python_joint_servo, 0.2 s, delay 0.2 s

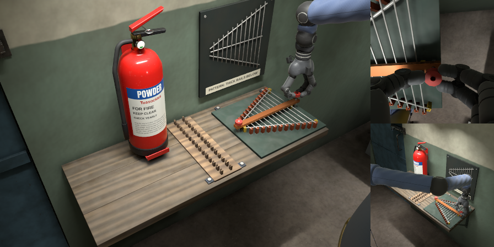R joints 91 99 -115 77 -70 8 -158, 340 -975 69, -5 7 -100, -69 -73 -2, 18, tips 0 -22 158, 15 19 159, -15 18 160. Torso joints 732. Base. Camera 289 333 925, 31 -71 -63, -92 -39 -2
arm.servo_j([1.581, 1.725, -2.006, 1.343, -1.226, 0.137, -2.758])
arm.gripper.move(0.018)
arm.move_thumb(0.000, -0.022, 0.158)
arm.move_index(0.015, 0.019, 0.159)
arm.move_middle(-0.015, 0.018, 0.160)
torso.move(0.732)
base.move(0.000, 0.000, 0.000)

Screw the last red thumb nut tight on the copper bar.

arm.servo_j([1.575, 1.718, -2.027, 1.337, -1.197, 0.145, -2.754])
arm.gripper.move(0.003)
arm.move_thumb(0.000, -0.010, 0.153)
arm.move_index(0.015, 0.009, 0.155)
arm.move_middle(-0.015, 0.008, 0.154)
